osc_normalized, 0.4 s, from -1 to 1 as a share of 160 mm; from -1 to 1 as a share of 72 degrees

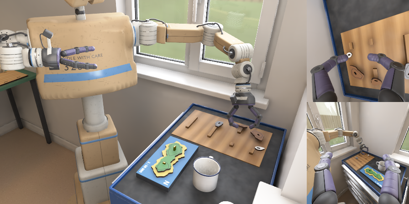R 279 -5 394, 12 99 -7, 99 -12 -8, 126, tips 0 -74 146, 0 74 147. L 453 533 81, 44 -14 -89, -83 -43 -35, 44, tips 0 31 130, 0 -30 131. Base. Camera 1065 -91 649, -82 31 -49, 36 93 0

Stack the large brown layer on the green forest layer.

[0.000, 0.000, 0.000, 0.000, 0.000, 0.000, -1.00, 0.000, 0.000, 0.000, 0.000, 0.000, 0.000, 0.007, 0.416, -0.036, -0.251, 0.000, 0.396, 0.30, 0.000, 0.000, 0.000, 0.000, 0.000, 0.000, 0.000, 0.000, 0.000]
